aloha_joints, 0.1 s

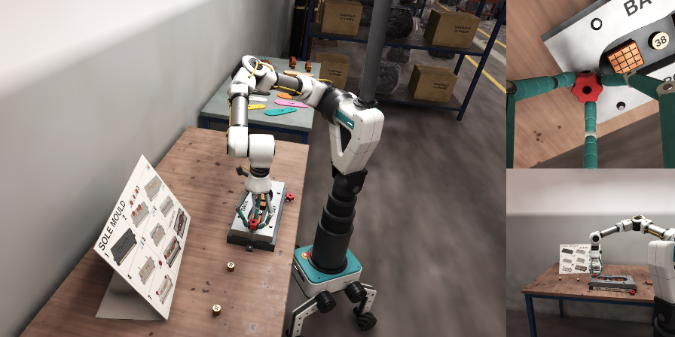R joints 118 -1 -116 80 -62 70 73, 490 164 87, 0 0 -100, -100 3 0, 35, tips 0 -27 201, 19 11 200, -19 11 200. Torso joints 285. Base. Camera 876 993 900, -34 -77 -55, -93 36 7
[2.055, -0.014, -2.026, 1.400, -1.082, 1.224, 1.270, 0.20, 0.000, -0.027, 0.201, 0.019, 0.011, 0.200, -0.019, 0.011, 0.200, 0.285, 0.000, 0.000, 0.000]

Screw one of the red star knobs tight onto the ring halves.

[2.065, 0.007, -2.017, 1.460, -1.095, 1.214, 1.255, 0.20, 0.000, -0.023, 0.199, 0.021, 0.013, 0.200, -0.021, 0.013, 0.200, 0.285, 0.000, 0.000, 0.000]
